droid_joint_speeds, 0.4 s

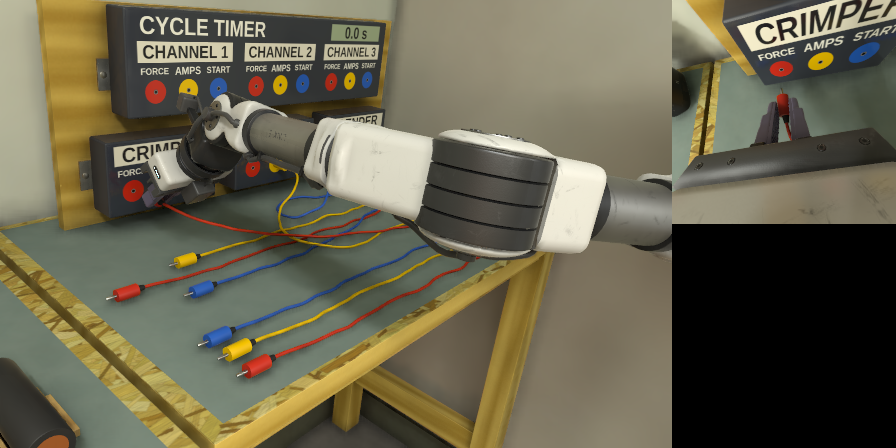R joints -49 99 96 85 101 38 -27, 976 21 78, 72 -23 -65, -31 -95 -1, 15. Torso joints 626. Base. Camera 474 673 378, 29 -88 -38, -93 -35 9

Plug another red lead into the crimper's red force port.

[0.13, -0.09, -0.03, -0.25, -0.21, -0.01, 0.40, 1.00, 0.000, 0.000, 0.000, 0.000]
